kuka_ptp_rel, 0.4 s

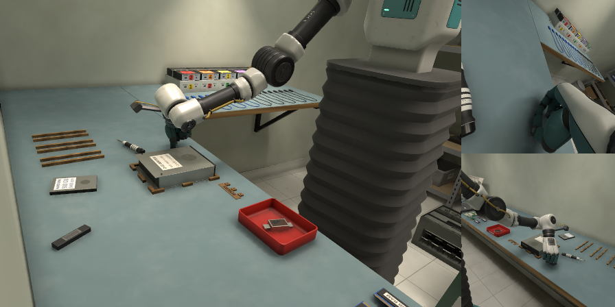R joints 32 13 37 -20 -95 124, 401 -460 800, -9 1 -100, -67 -74 5, 0, tips 18 38 106, 19 52 108, 6 43 69, -10 41 61, -21 39 55. Torso joints 456. Base. Camera 968 363 1226, -65 -65 -40, -73 67 9

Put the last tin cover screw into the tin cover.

PTP_REL {A1 0.17, A2 -0.07, A3 -0.73, A4 -0.05, A5 0.52, A6 0.22}
